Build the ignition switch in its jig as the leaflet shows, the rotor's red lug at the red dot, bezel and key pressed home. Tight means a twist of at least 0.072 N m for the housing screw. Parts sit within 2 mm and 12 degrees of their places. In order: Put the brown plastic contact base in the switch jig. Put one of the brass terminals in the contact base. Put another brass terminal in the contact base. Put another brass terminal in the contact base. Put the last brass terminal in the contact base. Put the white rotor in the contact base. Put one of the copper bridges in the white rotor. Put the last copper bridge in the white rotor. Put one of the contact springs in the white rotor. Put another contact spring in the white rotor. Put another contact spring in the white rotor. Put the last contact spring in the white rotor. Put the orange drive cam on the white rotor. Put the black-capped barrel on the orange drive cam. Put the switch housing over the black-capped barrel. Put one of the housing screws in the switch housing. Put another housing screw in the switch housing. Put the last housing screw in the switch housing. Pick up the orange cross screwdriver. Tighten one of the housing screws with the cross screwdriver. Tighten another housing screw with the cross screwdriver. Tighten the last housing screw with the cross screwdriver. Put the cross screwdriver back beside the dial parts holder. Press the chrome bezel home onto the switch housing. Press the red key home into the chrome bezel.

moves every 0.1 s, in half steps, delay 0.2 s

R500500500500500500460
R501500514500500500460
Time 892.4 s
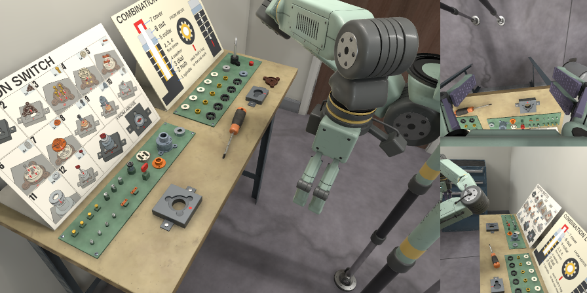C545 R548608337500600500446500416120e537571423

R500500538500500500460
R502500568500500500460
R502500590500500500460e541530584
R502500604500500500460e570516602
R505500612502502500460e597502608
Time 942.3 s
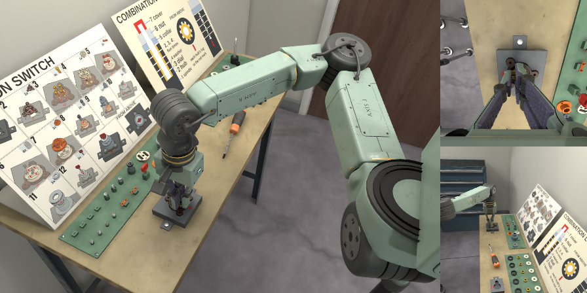C545 R485650355500600500409500542005e565586396

R500498500500502500506
hold
hold
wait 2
R500488500
R498476502500498500500
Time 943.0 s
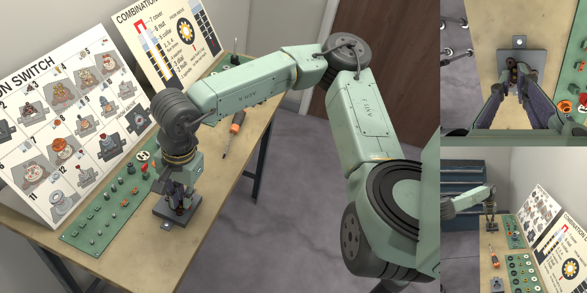C545 R485650355500600500410500543012e565586396

R493460510500488500500
R483454523500476500533
R467462546500456500500
R452480565500440500500
R444492574500428500500
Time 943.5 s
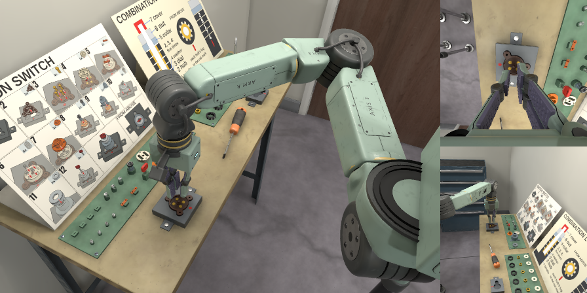C545 R482642358500600500405500532014e565584396

R446498571500426500500
R448500569502422500500
R450502567502422500500
R448504569502424500500
R446506571502424502500
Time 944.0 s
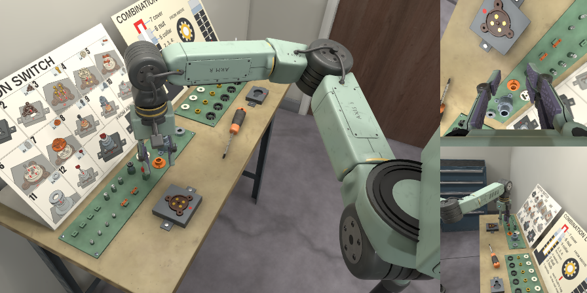C545 R469640376500600499405500469045e557590397

R450518567502432502500
R459532557502446502500
R472538538502464500500
R485536519502480502500
R496524504502490502500
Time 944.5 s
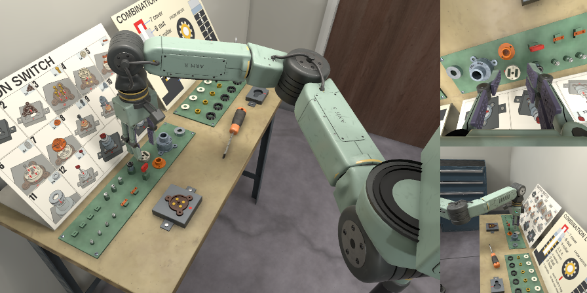C545 R457644393500600499437500422045e547595396

hold
R500500500500500500500
hold
hold
R498508500
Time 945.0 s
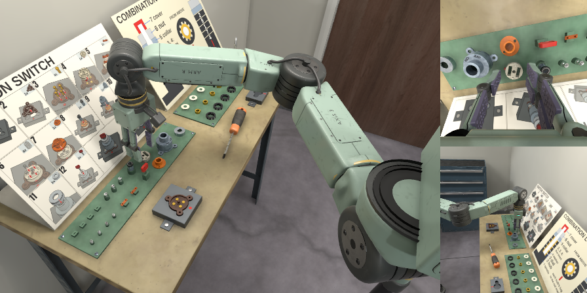C545 R456648394500600500442500418045e546598396

R498518500
R498522500
R498520500
R500514500
R500510500
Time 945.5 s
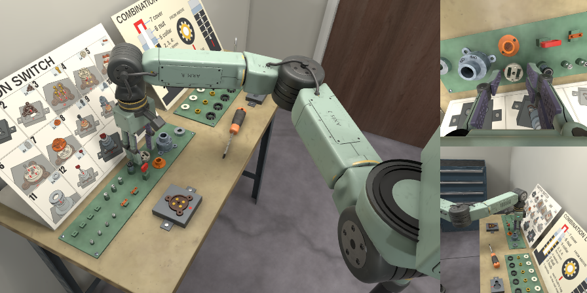C545 R456652394500600500442500418045e546599396

hold
R500504500
hold
hold
hold
